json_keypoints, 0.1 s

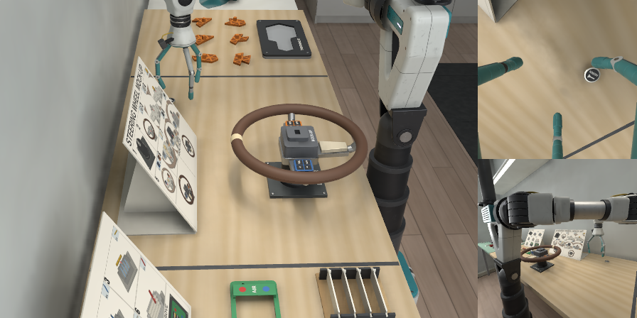R 584 -287 94, -1 1 -100, 33 -94 -1, 113, tips 0 -63 199, 54 31 199, -54 32 200. Base. Camera 568 1324 957, -8 -81 -58, -100 8 2
{"arm": {"points": [585.7, -288.4, 214.4, 562.5, -224.8, 95.2, 606.5, -349.8, 93.6], "thumb": [0.0, -62.9, 198.9], "index": [53.9, 31.2, 199.2], "middle": [-54.2, 31.7, 199.6]}, "base": [0.0, 0.0, 0.000]}

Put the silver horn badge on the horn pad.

{"arm": {"points": [623.6, -334.0, 195.2, 616.8, -268.6, 75.0, 630.5, -399.9, 75.3], "thumb": [0.0, -63.3, 198.9], "index": [54.2, 31.2, 199.2], "middle": [-54.0, 31.4, 199.6]}, "base": [0.1, -0.1, 0.000]}
